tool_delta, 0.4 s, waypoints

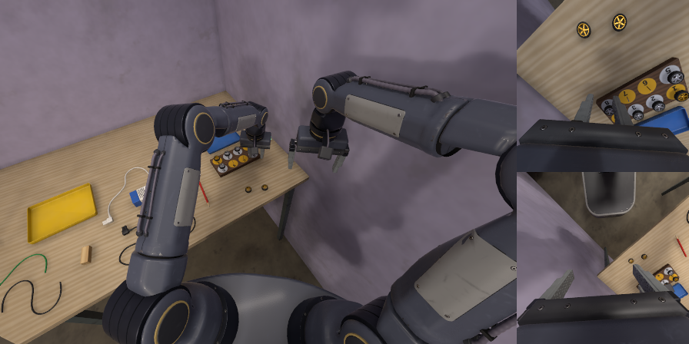R 149 466 373, 0 100 0, -99 0 11, 110. L -9 668 593, 2 99 11, -99 0 11, 35. Camera 740, 0 80 60, 100 0 0

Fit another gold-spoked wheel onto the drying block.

R500500500500500500500 L603457498499512500500
